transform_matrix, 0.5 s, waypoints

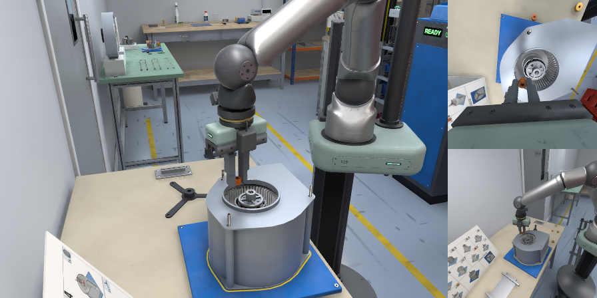R 504 -304 226, 0 0 -100, -61 79 0, 17. Base. Camera 1136 -239 586, -90 -13 -42, -13 99 -2
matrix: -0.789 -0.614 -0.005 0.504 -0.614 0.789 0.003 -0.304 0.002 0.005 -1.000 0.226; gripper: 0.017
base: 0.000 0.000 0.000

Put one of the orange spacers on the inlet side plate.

matrix: -0.785 -0.619 0.002 0.580 -0.619 0.785 0.000 -0.312 -0.002 -0.001 -1.000 0.229; gripper: 0.000
